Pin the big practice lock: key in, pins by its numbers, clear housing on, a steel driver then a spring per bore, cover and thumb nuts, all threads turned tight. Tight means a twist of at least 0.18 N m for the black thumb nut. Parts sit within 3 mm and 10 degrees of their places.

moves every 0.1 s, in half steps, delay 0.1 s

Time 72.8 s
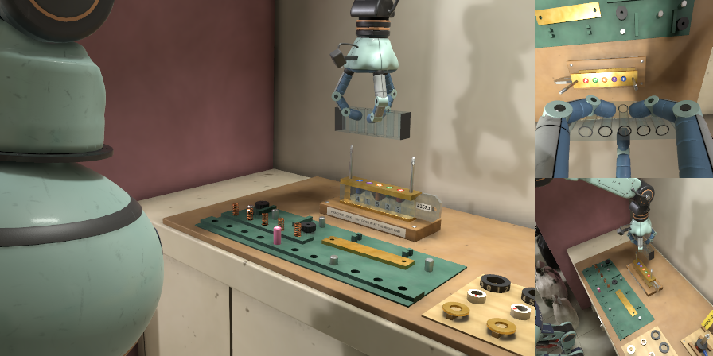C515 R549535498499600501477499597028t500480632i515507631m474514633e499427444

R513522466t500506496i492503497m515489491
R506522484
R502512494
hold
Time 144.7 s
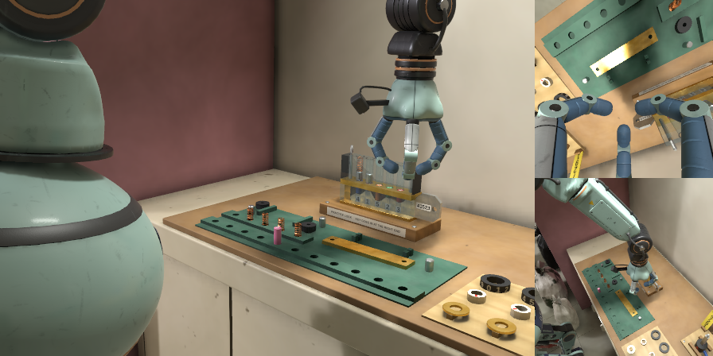C515 R558553453500600500535500594032t500476632i521512633m479512632e508424429

R515564418498580500500
R513572428498576500500
R509570452500556498500
R504562472500532498500
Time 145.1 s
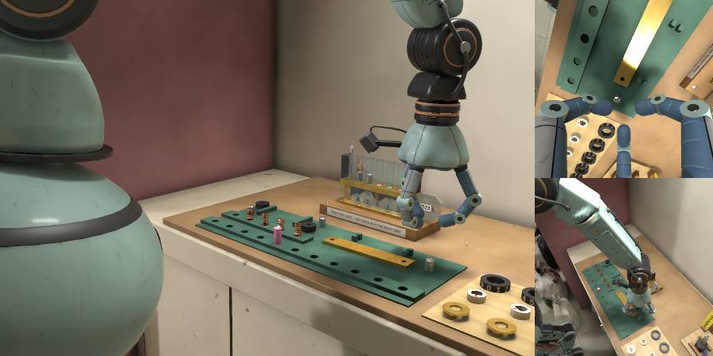C515 R561567438500600500578500562032t500476632i521512633m479512632e517432424

R502536488500512500500
hold
R500500502
hold
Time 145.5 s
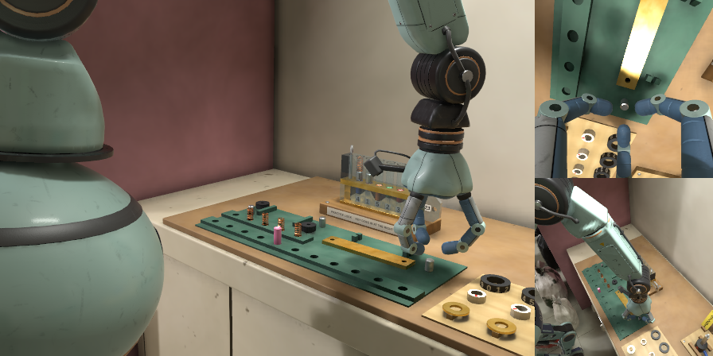C515 R562572437500600500582500558032t500476632i521512633m479512632e519435424

R500500500
hold
R500508500t500506500i496498500m504498500
R502522500
R504532500i496498500m504498500
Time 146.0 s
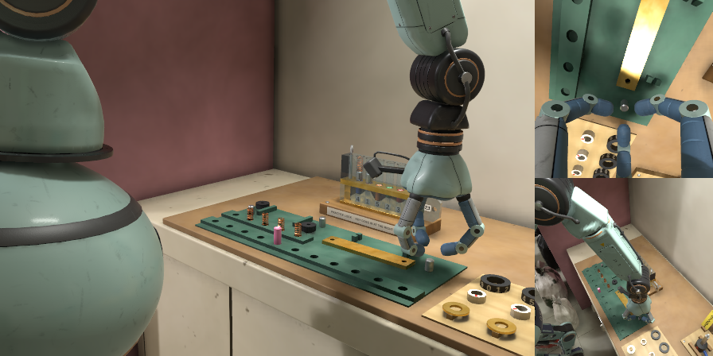C515 R562574437500600500581500558026t500480632i519511633m482511632e520437424

R502532498t500503500i496497500m504498500
R500524500t500503500i496497500m504498500
R500514500i496497500m504498500
Rt500503500i495498500m504497500
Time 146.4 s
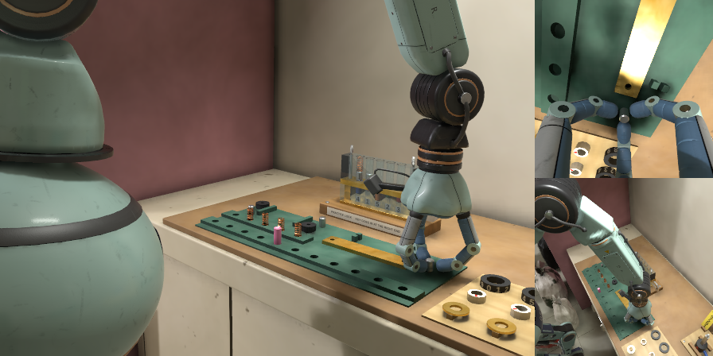C515 R562579437500600500581500558018t500483632i515508633m485509632e522441425

Rt500504500i495498500m504497500
Rt500504500i495498500m504497500
Rt500504500i495497500m504498500
Rt500500499i498499498m502499498
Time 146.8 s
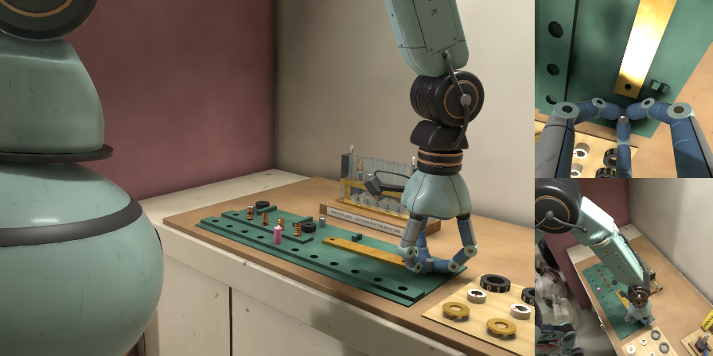C515 R562580437500600500581500558009t500487633i510506634m489506633e523441425

Rt500502498i495497496m505498496
Rt500504496i493495493m508496494
Rt500505496m508496494
Rt500505497i493496494m507496495
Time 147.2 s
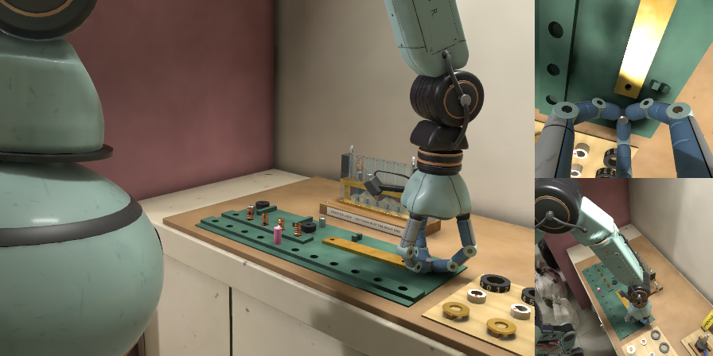C515 R562580437500600500581500558007t500487632i510505632m490505632e523441425

R500490502
R500470506
R498450520498498500500
R493434540498492500500
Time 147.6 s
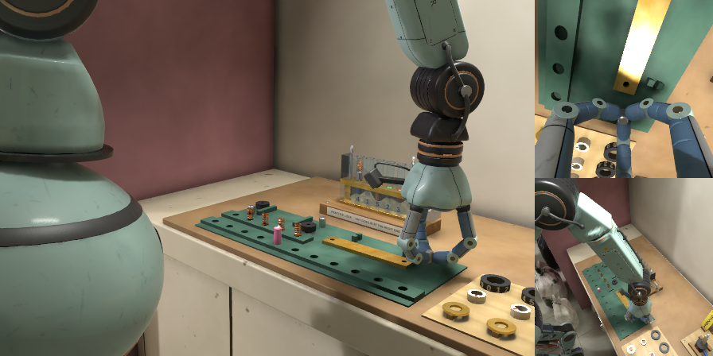C515 R562574439500600500581500559007t500487631i510505632m490505632e520437425

R491428560500488500500
R489432574500486500500
R489438582500486500500
R489442586500486500500
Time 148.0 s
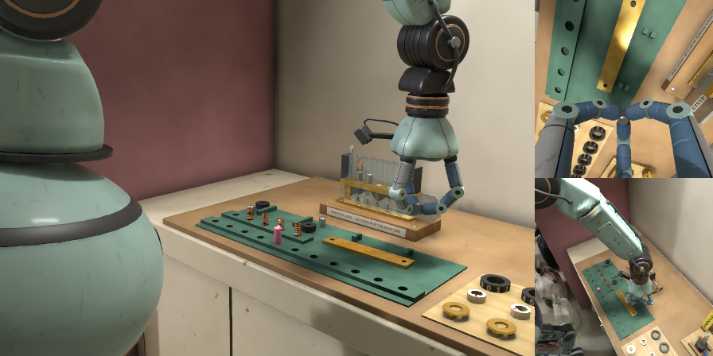C515 R559559454500600499575500566007t500487631i510505632m490505632e511429430

R489448588500486500500
R489454590500486500500
R486460592500486500500
R486464594500484500500
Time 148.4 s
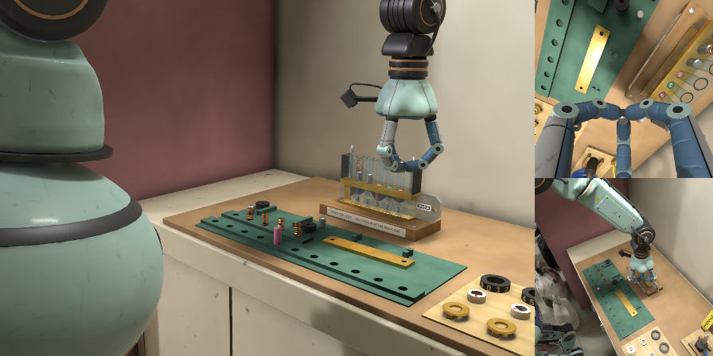C515 R556549473501600499567500574007t500487631i510505632m490505632e505427437

R488476592502486500500
R489492582502488500500
R491508562500492500500
R495520538
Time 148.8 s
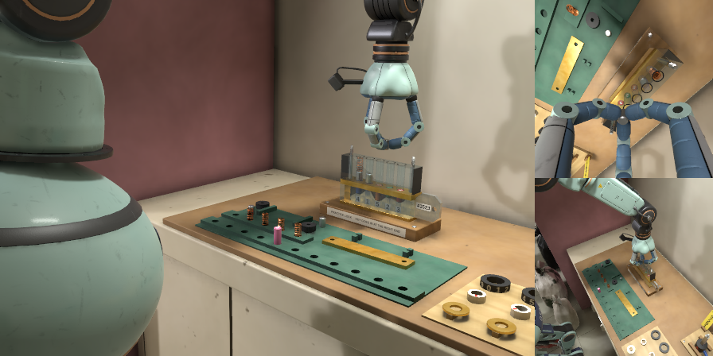C515 R553546490501600499561500580007t500487631i510505632m490505632e503431445

R498522518
R500514506
hold
hold
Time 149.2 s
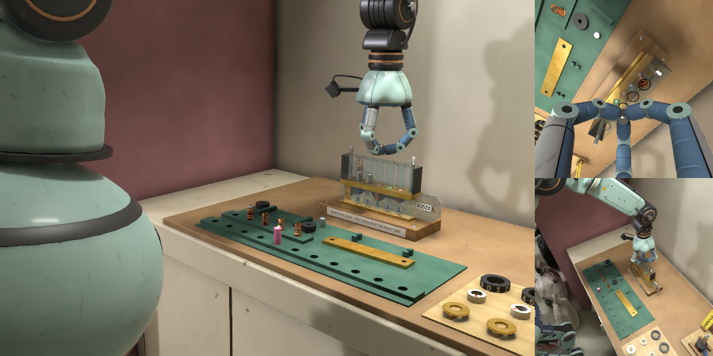C515 R553549493501600499561500580007t500487631i510505632m490505632e503433446

hold
R500502500502498502500
R500506500
R500510498502498502500
R500512500
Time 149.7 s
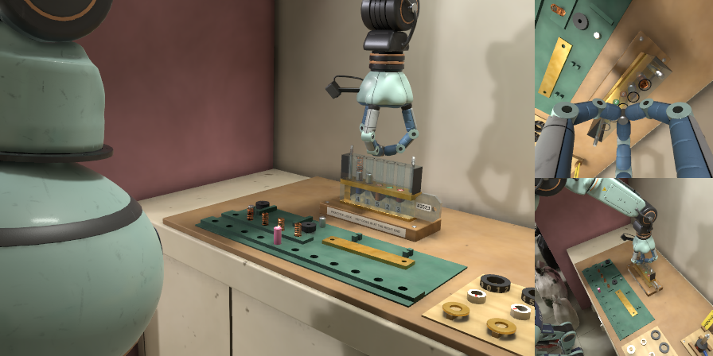C515 R553550493500600500560500580007t500487631i510505632m490505632e504434446

R500510500
R500508500
hold
hold
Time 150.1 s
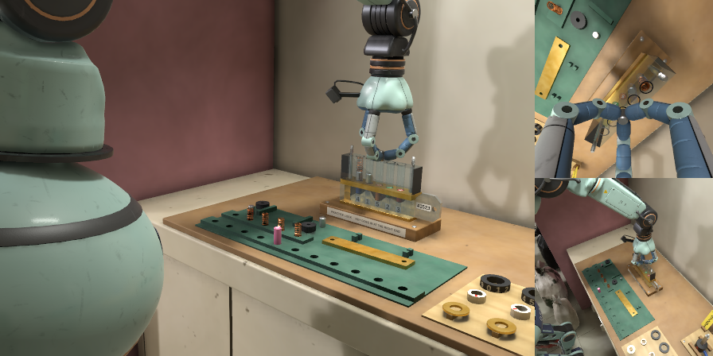C515 R553552493500600501559500581007t500487631i510505632m490505632e504435447

hold
R500500500500496500500t500502499i496498498m503498498
R500500500500492500500t500501500i499500500m501500500
R500500500500490500500t500498500i502501500m498501500
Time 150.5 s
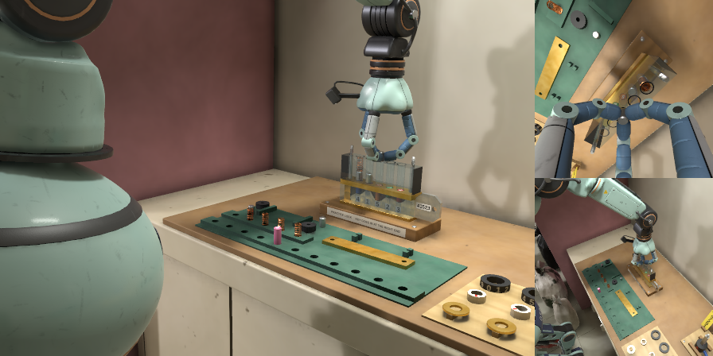C515 R553552493500600501558500582008t500487632i510505632m490505632e504435447

R500498500500490500500t500496500i504502500m497502500
R498488500t500489500i510506499m490506499
R494476498500496500500t500489500i510506500m490506500
R476474490500484500500t500494500
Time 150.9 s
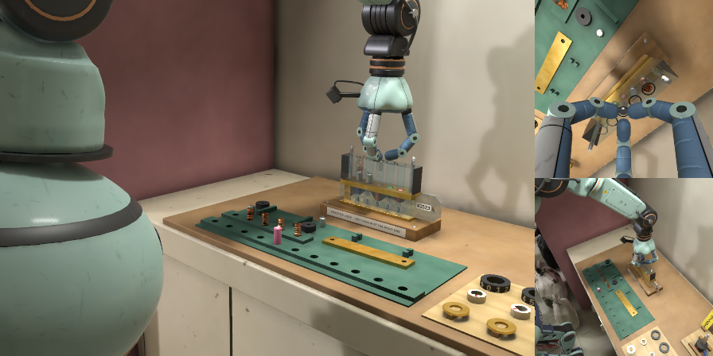C515 R553551493500600500553500585017t500482632i514508632m486508632e504434446

R456480483500468500500i503502501m497502501
R434494477500448500500t500500501
R420510473500430500500
R422534471500422500500
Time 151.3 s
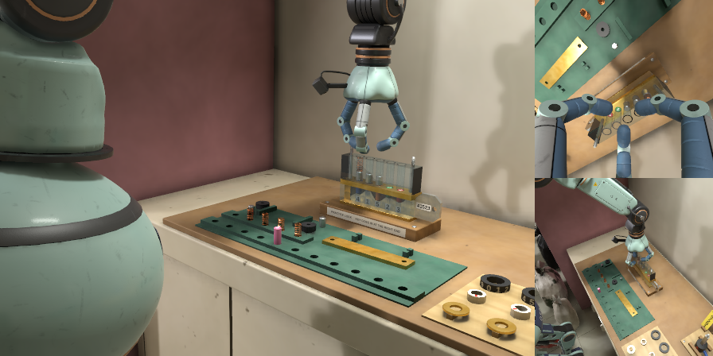C515 R542548488500600501525499597033t500476632i521512633m479512632e497424443

R434556475500420502500
R452574481498420502500
R466582487500424500500
R478580492500438500500
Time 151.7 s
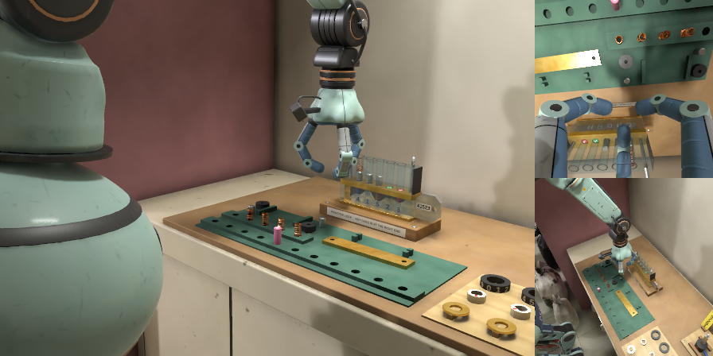C515 R529561483500600500467500594033t500475633i521512633m479512633e497428447

R492566496500458500500
R498540498500478500500
R500514500500492500500
hold
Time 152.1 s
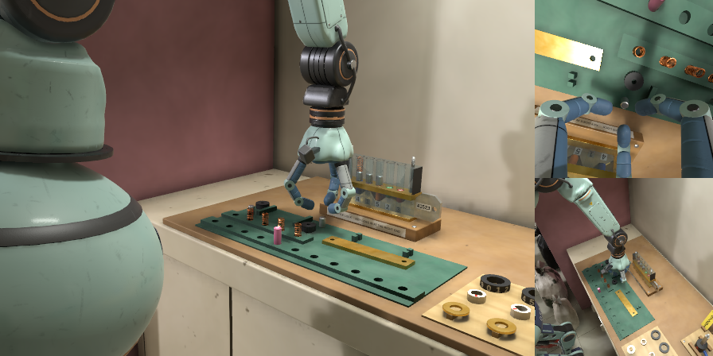C515 R527572483500600500442500582033t500475633i521512633m479512633e500434451

hold
R498514500t500506500i495497500m504498500
R498528498
R498530498m504498500
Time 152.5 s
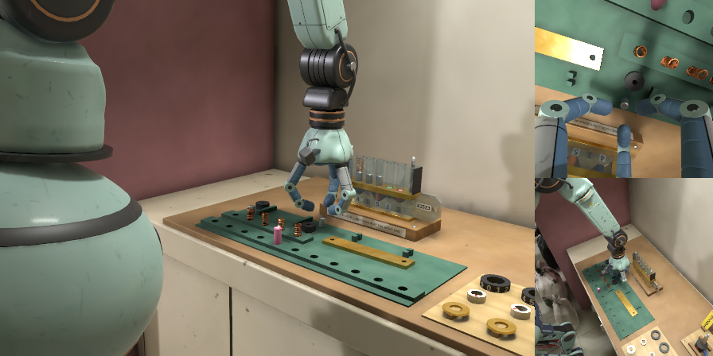C515 R527574483500600500442500582028t500478633i519511633m481511633e501436452

R500524500t500504500i495497500m504497500
R498518500i495497500m504497500
R500508500t500504500i495497500m504497500
R500502500t500504500i495497500m505498500
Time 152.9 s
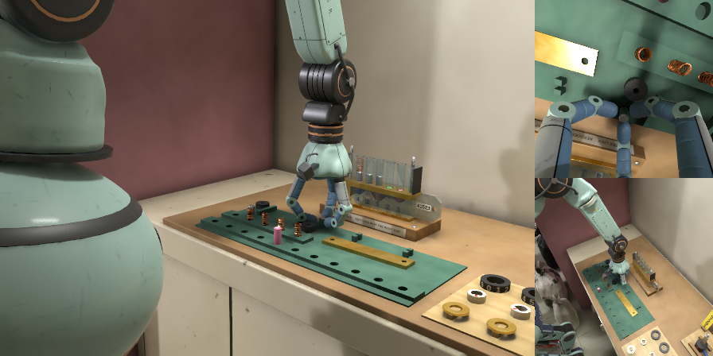C515 R527579483500600500442500582017t500483633i513508633m485508633e502439453

Rt500504500i495497500m505498500
Rt500505500i495497500m505498500
Rt500501499i499499499m501499499
Rt500502497i496498496m504498496
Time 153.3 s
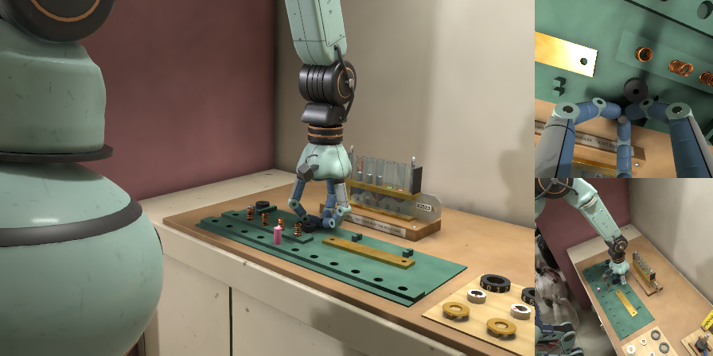C515 R527579483500600500442500582008t500487634i509505634m489507634e502439453

Rt500504496i493496494m507496494
Rt500506496i492495493m508495494
Ri492496494
R500496500
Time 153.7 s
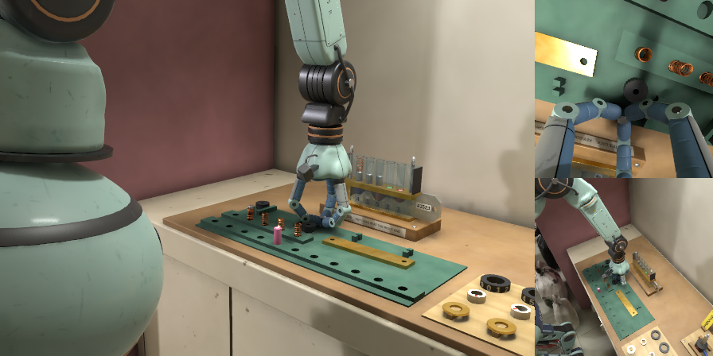C515 R527579483500600500442500582007t500488632i509505632m490506632e502439453

R502476500500504500500
R504452500500510500500i493496495
R512426502500526500500
R522408504500546500500
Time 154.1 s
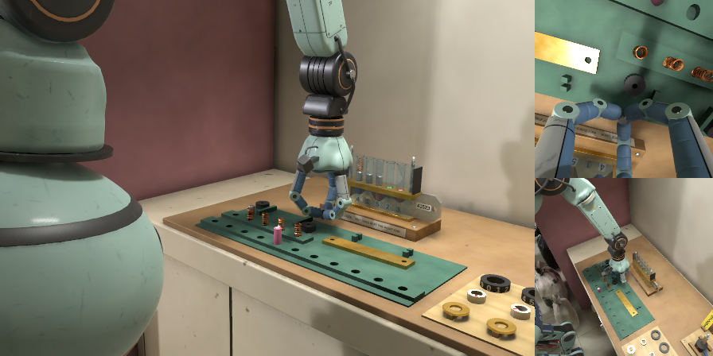C515 R527572483500600500447500585007t500488632i509505632m490506632e499432450

R538402509500556500500
R554410511500558500500
R572424513500558500500
R584440515500558500500
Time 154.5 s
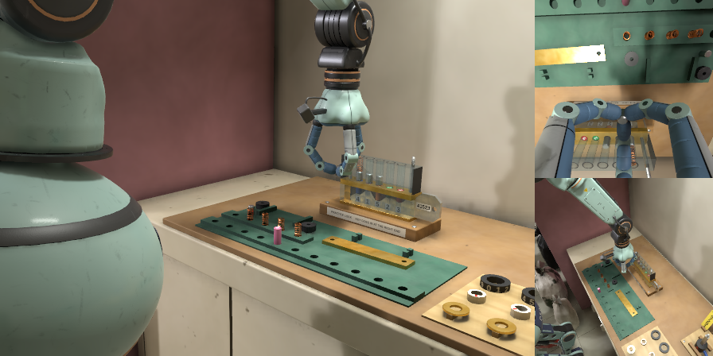C515 R537552484500600500486500599007t500488632i509505632m490506632e497424443

R586464517500552500500
R580488515498544500500
R560510511498530500500
R534522507500514500500
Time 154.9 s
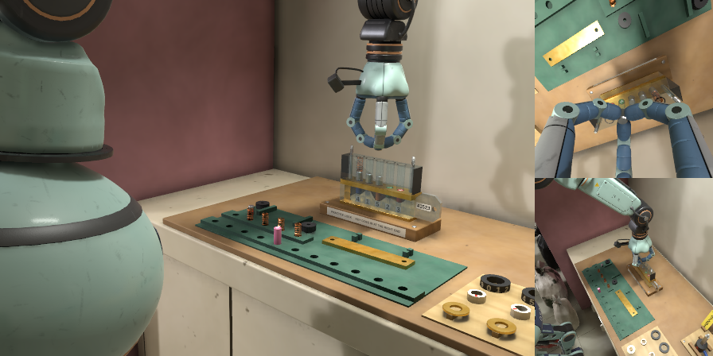C515 R554545488500600500522500598007t500488632i509505632m490506632e504431443

R514518502
hold
hold
hold
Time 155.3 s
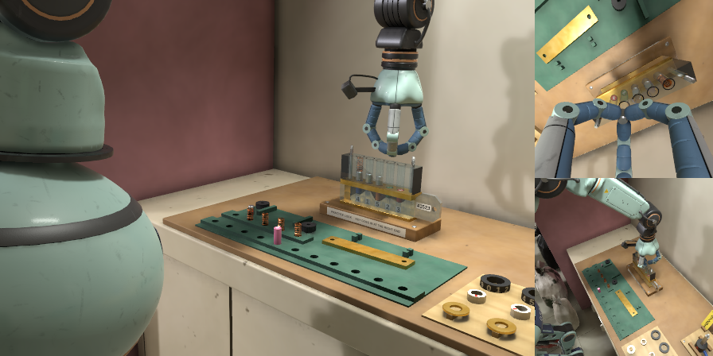C515 R557548489499600500526500597007t500488632i509505632m490506632e505433444

R498504502
R496508502500500498500
R496512502
R498512502
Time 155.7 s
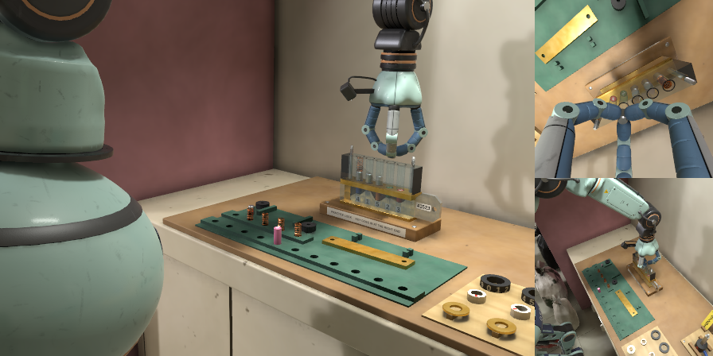C515 R557550489500600500525500597007t500488632i509505632m490506632e505434444

R500512500
R500510500
R500506500
hold
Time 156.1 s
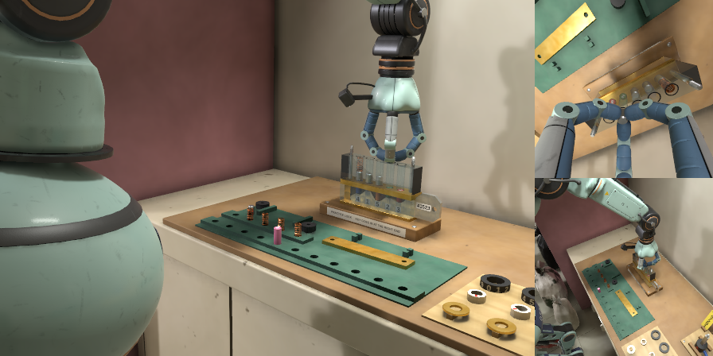C515 R557552489500600500525500597007t500488632i509505632m490506632e506435445

hold
R500500500500504500500t500504498i495497497m505496497
R500500500500508500500t500501499i498499499m502499499
R500500500500510500500t500499500i501500500m499501500
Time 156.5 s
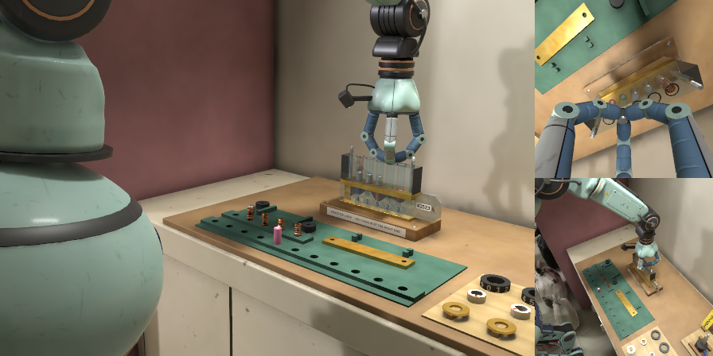C515 R557552489500600500528500596008t500487632i509505632m489506632e506435445

R500498500500510500500t500497500i503502500m497502500
R498484500500506500500t500495500i504503500m496502500
R494470500t500488500i512507500m490506500
R480470500500498500500t500491500i510506500m492505500
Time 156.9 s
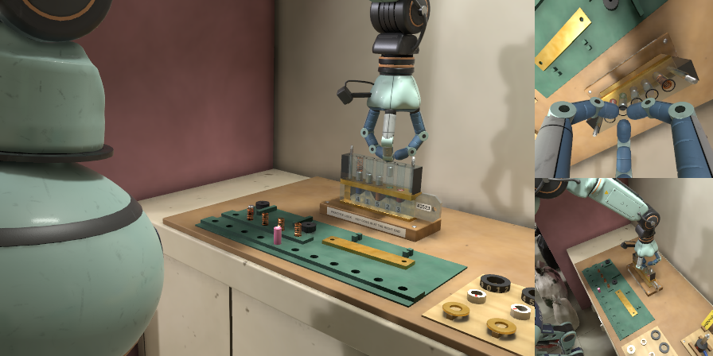C515 R556549489500600500533500594019t500481632i514508632m484509632e505433444

R462480499500496500500t500495500
R436498499500488500500m498501500
R414512499500482502500
R404524500500480502500
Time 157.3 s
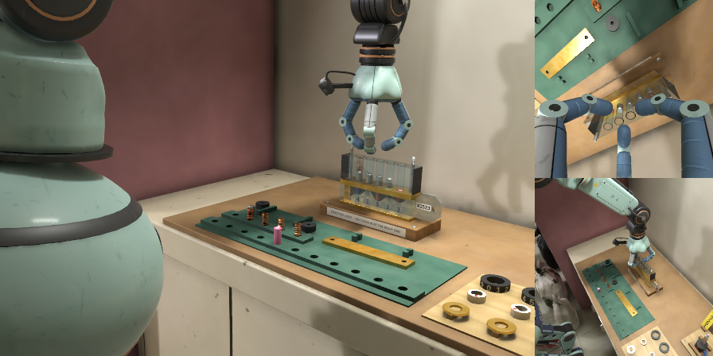C515 R543548488500600500525500597033t500476632i521512632m479512632e498426444

R402534500500480500500
R402540498500480500500
R404542498500478502500
R406542498500478502500
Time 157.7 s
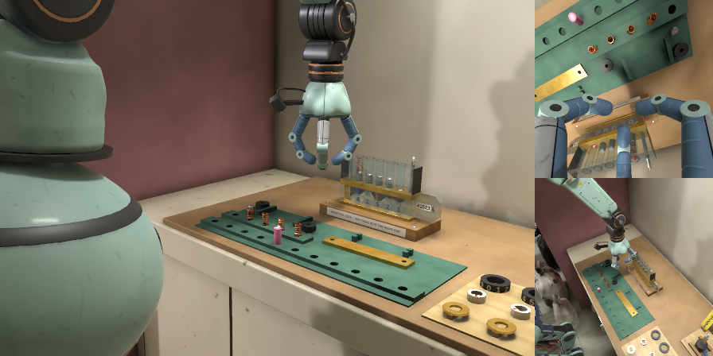C515 R522556488500600500509500600033t500476632i521512632m479512632e491423447

R406544498500480502500
R408546498500480500500
R412548499500480500500
R426540499500486502500
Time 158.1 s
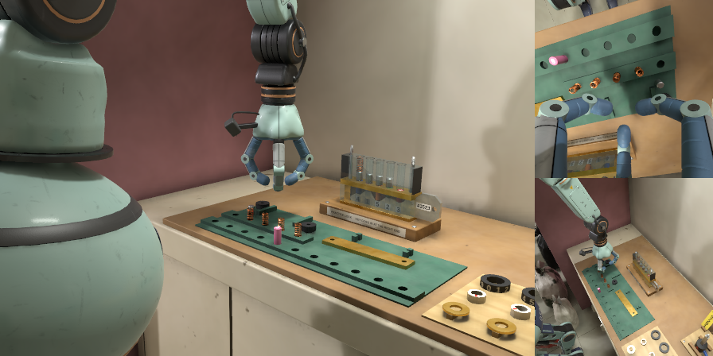C515 R502566488501600500494500600033t500476632i521512632m479512632e485425454

R446528499500492502500
R472514500
R490506500
hold
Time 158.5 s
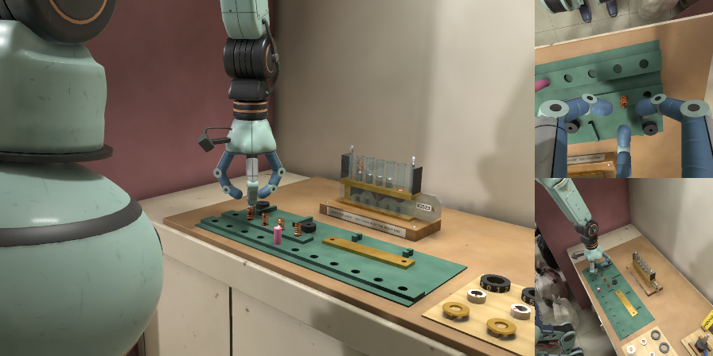C515 R495570488500600500491500600033t500476632i521512632m479512632e483427457

hold
R502514500t500506500i496498500m504498500
R500530500500502500500
R500534500i496498500m504498500
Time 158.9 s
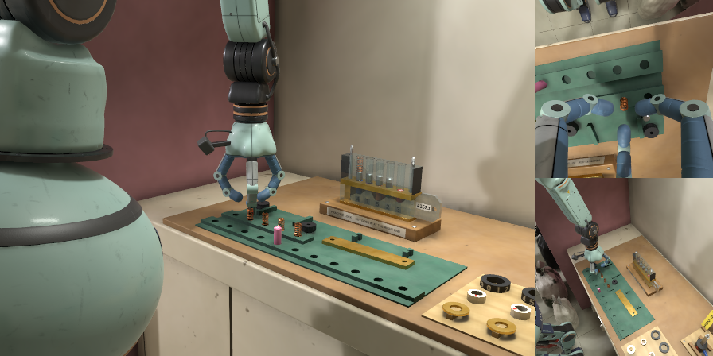C515 R495573487500600500491500600026t500480632i519511632m481511632e484430459

R500528500t500503500i496498500m504498500
R500518500t500503500i496498500m504497500
R500508500t500503500i496497500m504497500
Rt500504500i496497500m504497500
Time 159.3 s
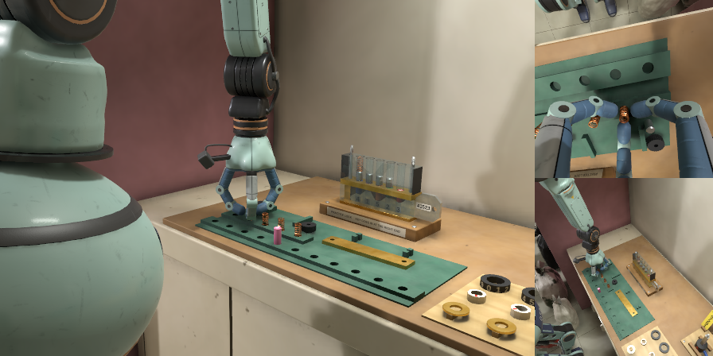C515 R495577488500600500492500600017t500484633i514509633m486508632e485433461

Rt500504500i496497500m504498500
R500500500t500504500i496498500m504498500
Rt500504500i496498500m504498500
Rt500500499i499499499m501499499
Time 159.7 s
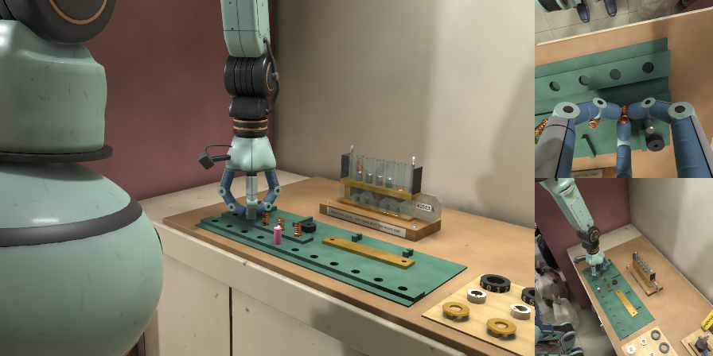C515 R495577488500600500492500600009t500488633i511506633m489506633e485433461

Rt500502498i496498497m504498497
R500498500t500504496i493496494m507496494
R502480502t500506496i492496494m508496494
R506460502498498500500t500505497m507496495
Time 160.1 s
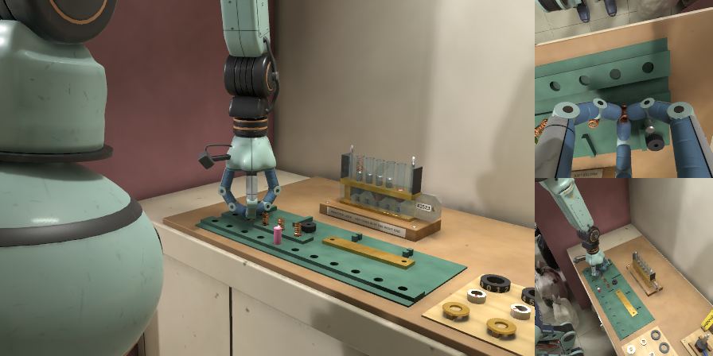C515 R495576488500600500491500600007t500488632i510506632m490505632e485432460

R522442502498490500500
R542432507500480500500
R562430511500472500500
R576434513500468500500
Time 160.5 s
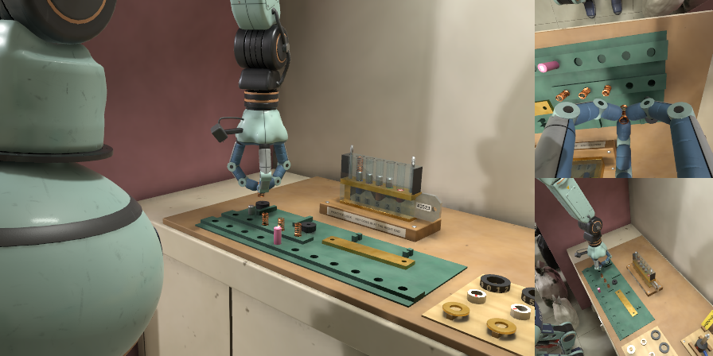C515 R501564489500600500481500598007t500488632i510506632m490505632e484425454

R584438513500466502500
R586444513500466500500
R590450513500466500500
R594456514500466500500
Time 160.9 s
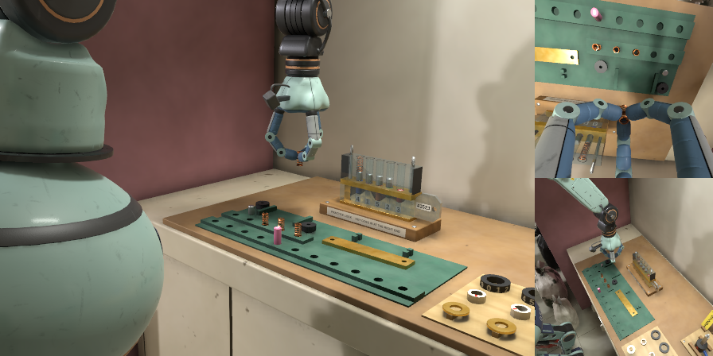C515 R522549492500600500455500589007t500488632i510506632m490505632e489421446

R598462516500466500500
R598468516500466498500
R586484513500470498500
R574500511500474500500
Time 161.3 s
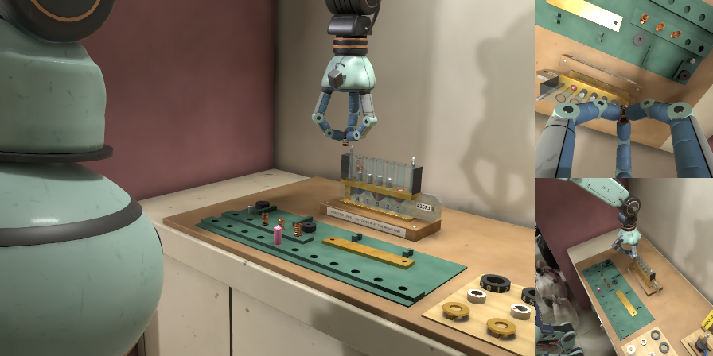C515 R542542495500600500434500575007t500488632i510506632m490505632e496426446

R550518507500484500500
R528526504
R510518502
R504506500500500498500
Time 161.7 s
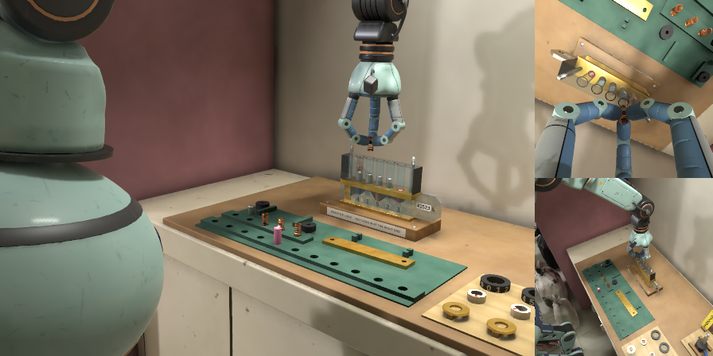C515 R549546497499600500429500570007t500488632i510506632m490505632e501432447

hold
hold
R496504500
R496508500502502500500
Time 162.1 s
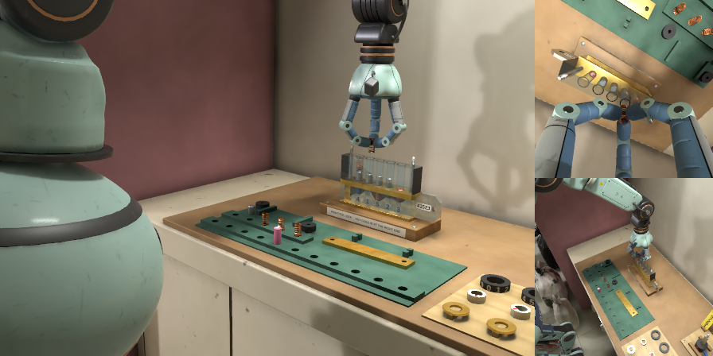C515 R549547496500600500429500570007t500488632i510506632m490505632e501432447

R498512500
R500514500500500500500i494495495
R500516500
R500516500
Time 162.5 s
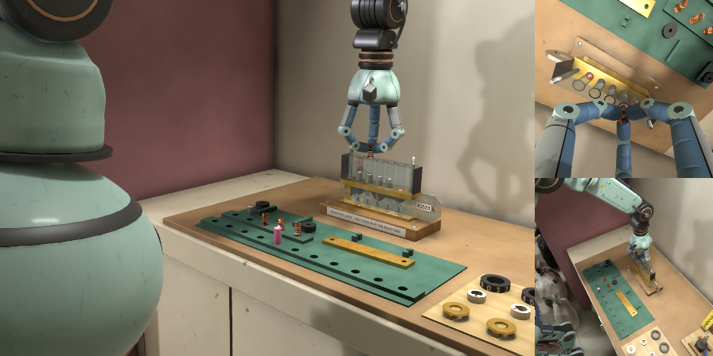C515 R549550496500600500429500571007t500488632i510505632m490505631e502433448

R500510500
hold
hold
R498500500500504500500t500503498i495497497m505498497
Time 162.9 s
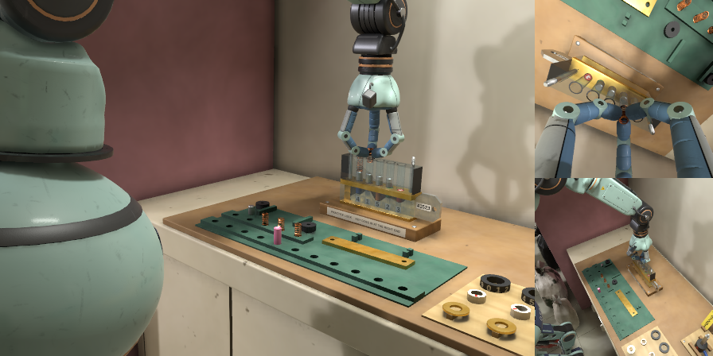C515 R549551497500600500429500571007t500488632i510505632m490505631e502434448

R500500500500510500500t500501499i498499499m502499499
R500500500500512500500t500499500i501500500m499500500
R500496500500510500500t500497500i503502500m497501500
R498480500t500495500i504502500m496503500
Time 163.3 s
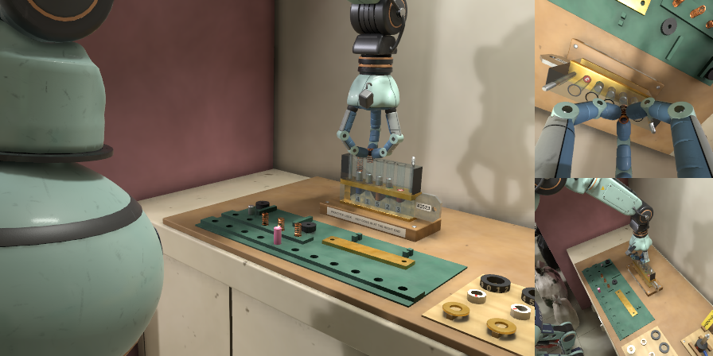C515 R549551497500600500435500576010t500486632i512506632m489506632e502434448

R492466502500502500500t500488500i510506500m489507500
R476466506500504500500t500490500i508505500m491506500
R454476509500508500500t500494501m494504501
R428496515500514500500
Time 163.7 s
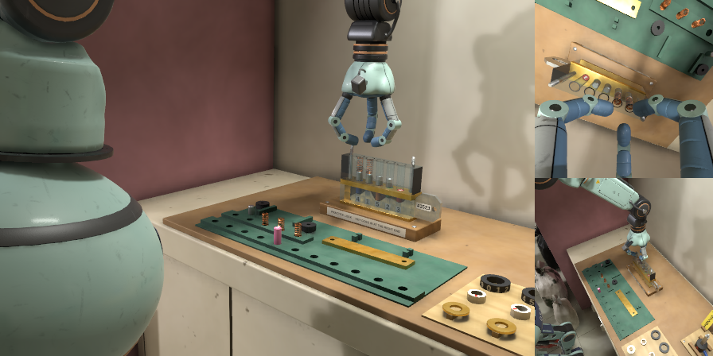C515 R545545497500600500437500577030t500476632i520511632m480511632e499430447

R408514520500520500500i501501501
R400530522498524500500
R402540522500524500500
R404552520500522500500
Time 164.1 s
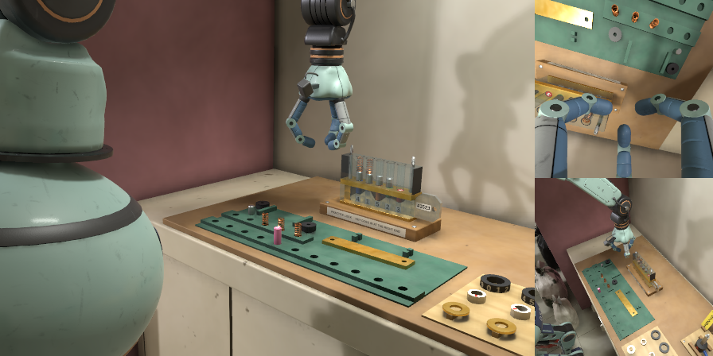C515 R523550502501600500451500587033t500475633i521512633m479512633e489426451

R408558520500522500500
R414566519500522502500
R422572515500522502500
R444570511500516500500
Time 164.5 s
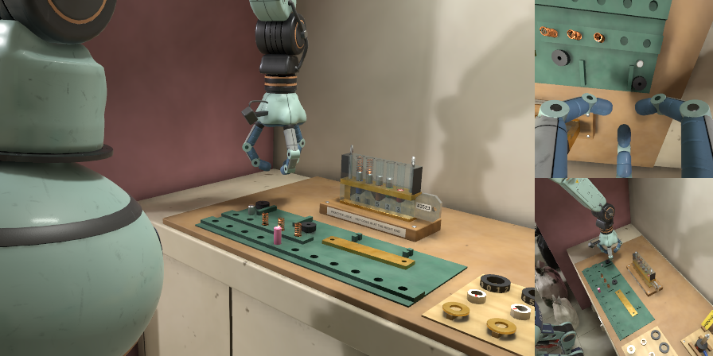C515 R504564506500600500466501594033t500475633i521512633m479512633e484431460

R468560507502510500500
R486536504
hold
R500500500500500500500
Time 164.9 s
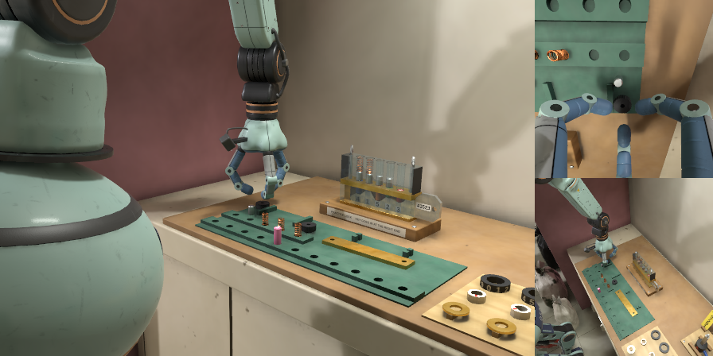C515 R499573507500600500471500596033t500475633i521512633m479512633e483437464

hold
hold
R500512500
R500522500
R502524500
